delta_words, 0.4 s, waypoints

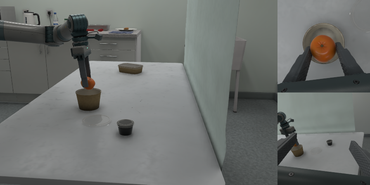R -605 103 691, 92 7 37, 33 36 -87, 128. L -227 316 1181, 11 99 -1, -4 0 -100, 58. Camera 435, 0 29 96, 100 -1 0

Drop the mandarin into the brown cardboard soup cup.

R right 0 tipaway 0 L right 3 down 60 near 1 tipaway 0 close 1
